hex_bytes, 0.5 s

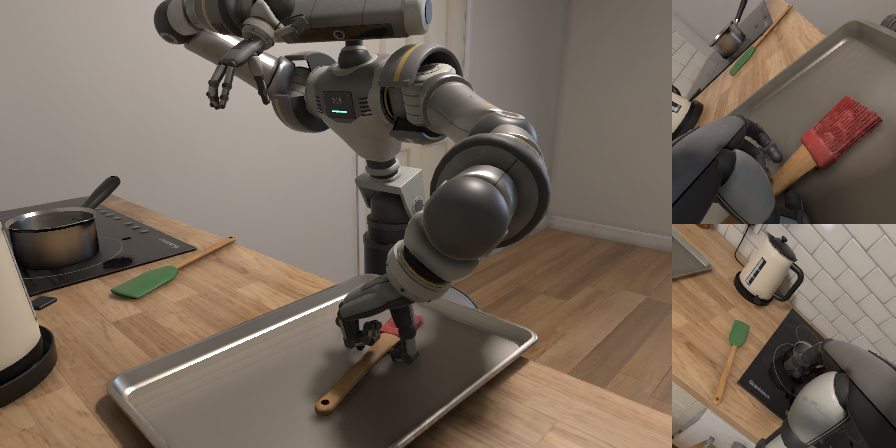R -171 53 963, 0 100 0, -72 0 -69, 81, tips 13 -10 103, 18 89 104, 3 90 105, -11 90 102, -24 88 86. L 36 306 496, 0 100 0, 84 0 -54, 20, tips 14 -17 91, 14 -61 91, 5 -37 57, -8 -33 51, -18 -32 46. Camera 307, -1 29 96, 100 3 0

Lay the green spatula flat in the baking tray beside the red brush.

80080080080080080000080080080080080080080080080080080080080080080081475D5F380A7E37E6C128008008007FC8027FD80081483E8017F782A7FD80181A
